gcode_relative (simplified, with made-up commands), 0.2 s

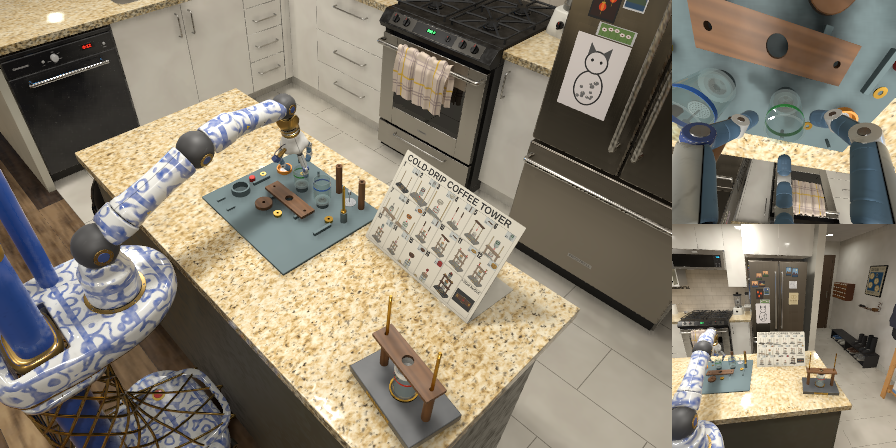R 740 50 107, 20 2 -98, 28 96 8, 66, tips 0 -41 146, 36 20 146, -36 21 147. Base. Camera -116 -1082 1163, 49 55 -68, 74 -67 0

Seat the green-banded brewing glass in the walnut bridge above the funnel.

G91 G1 X0.1 Y-0.2 Z-11.8 A0.0 B0.0 C0.0 S64.0
M100 (thumb) 0.0 1.6 0.0
M100 (index) -2.4 -1.2 0.0
M100 (middle) 2.3 -2.5 0.0
